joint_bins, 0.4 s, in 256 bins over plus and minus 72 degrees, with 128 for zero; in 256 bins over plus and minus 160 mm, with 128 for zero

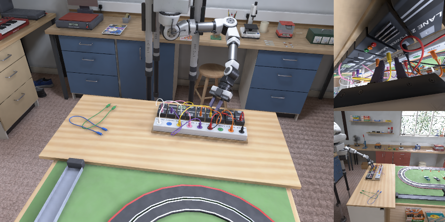R joints -111 94 114 113 55 32 -122, 605 293 78, 61 -36 -70, 51 86 1, 28. Torso joints 670. Base. Camera 1780 203 890, -80 -11 -58, -15 99 2

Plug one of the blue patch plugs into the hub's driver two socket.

130 149 104 142 143 150 84 64 130 128 128 128
